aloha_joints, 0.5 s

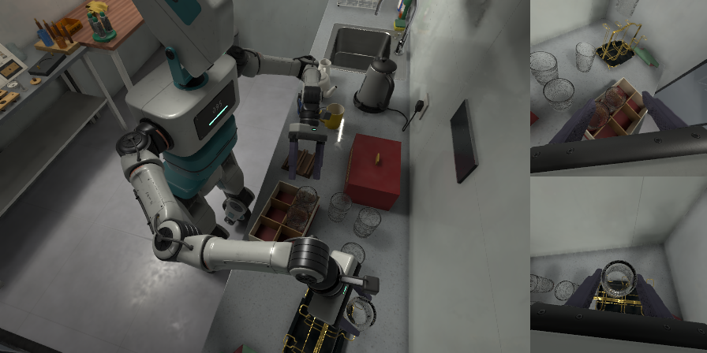R joints 90 33 -60 53 -112 82 17, 725 -315 307, 52 10 -85, 0 -99 -12, 68. L joints 63 48 -58 123 -101 60 40, 451 21 231, 30 -69 -66, -56 -68 47, 97. Torso joints 377. Base. Camera 611 -519 1000, -29 50 -81, 87 48 -1
[1.094, 0.831, -1.015, 2.144, -1.767, 1.044, 0.705, 0.76, 1.572, 0.582, -1.043, 0.926, -1.951, 1.428, 0.301, 0.54, 0.377, 0.000, 0.000, 0.000]

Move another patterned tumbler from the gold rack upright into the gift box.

[0.911, 0.972, -0.901, 2.225, -1.645, 0.704, 0.736, 0.76, 1.361, 0.802, -0.864, 1.322, -1.710, 1.382, 0.573, 0.47, 0.376, 0.000, 0.000, 0.000]
